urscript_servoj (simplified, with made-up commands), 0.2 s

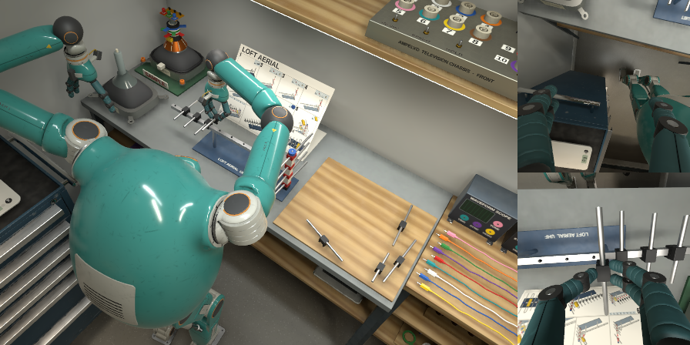R joints 105 15 -68 65 90 -93 -12, 487 104 179, -1 3 -100, 13 99 3, 15, tips 0 -17 145, 12 15 147, -12 16 146. L joints 93 130 -51 135 -50 100 -55, 215 377 334, 0 0 -100, 0 -100 0, 126, tips 0 75 145, 12 -74 147, -12 -74 147. Torso joints 466. Base. Camera -402 -456 1186, 57 24 -78, 46 -89 6
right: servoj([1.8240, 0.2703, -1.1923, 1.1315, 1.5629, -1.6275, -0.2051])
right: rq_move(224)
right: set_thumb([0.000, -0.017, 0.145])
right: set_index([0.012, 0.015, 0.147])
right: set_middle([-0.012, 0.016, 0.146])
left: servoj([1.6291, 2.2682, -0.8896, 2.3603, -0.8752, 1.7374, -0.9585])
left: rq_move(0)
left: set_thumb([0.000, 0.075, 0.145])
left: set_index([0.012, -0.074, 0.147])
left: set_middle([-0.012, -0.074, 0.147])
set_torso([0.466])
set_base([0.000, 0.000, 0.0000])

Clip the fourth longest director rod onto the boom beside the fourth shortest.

right: servoj([1.8198, 0.2764, -1.1923, 1.1420, 1.5613, -1.6258, -0.2016])
right: rq_move(254)
right: set_thumb([0.000, -0.005, 0.140])
right: set_index([0.012, 0.007, 0.144])
right: set_middle([-0.012, 0.007, 0.143])
left: servoj([1.6293, 2.2677, -0.8892, 2.3603, -0.8750, 1.7376, -0.9577])
